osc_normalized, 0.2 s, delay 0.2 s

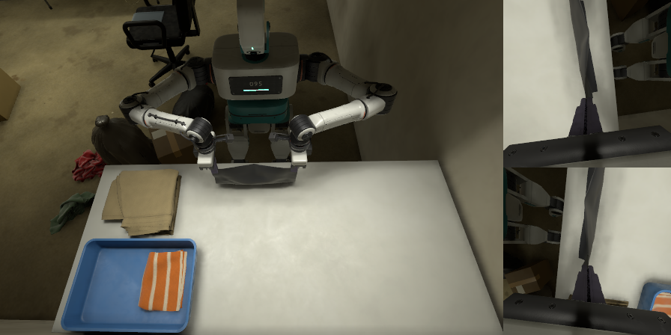R 432 -166 984, -1 -1 -100, 100 0 -1, 2. L 430 143 984, -1 0 -100, -100 0 1, 2. Base. Camera 908 34 1869, -48 -5 -88, -1 100 -5

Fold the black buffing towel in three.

[0.081, -0.004, -0.070, 0.000, 0.000, 0.000, 0.98, 0.084, -0.001, -0.069, 0.000, 0.000, 0.000, 1.00, 0.000, 0.000, 0.000]
